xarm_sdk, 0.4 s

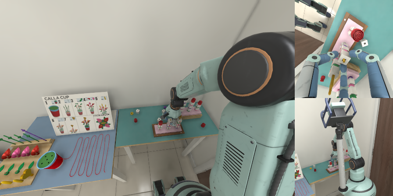R 387 -5 930, 0 1 -100, 100 -4 0, 34, tips 0 -24 145, 22 11 146, -23 12 146. Base. Camera 53 199 1523, 69 -9 -72, -13 -99 0
arm.set_servo_cartesian([387.0, -5.2, 930.4, 180.0, -0.5, 87.8])
arm.set_gripper_position(204)
arm.move_thumb(0.0, -24.4, 145.5)
arm.move_index(22.3, 11.3, 146.2)
arm.move_middle(-22.6, 12.3, 146.1)
base.move(0.0, 0.0, 0.0)

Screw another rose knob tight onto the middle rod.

arm.set_servo_cartesian([387.1, -5.3, 935.1, 179.9, -0.5, 87.8])
arm.set_gripper_position(240)
arm.move_thumb(0.0, -28.2, 146.7)
arm.move_index(24.7, 13.3, 146.3)
arm.move_middle(-24.6, 13.8, 146.1)
base.move(0.0, 0.2, 0.0)
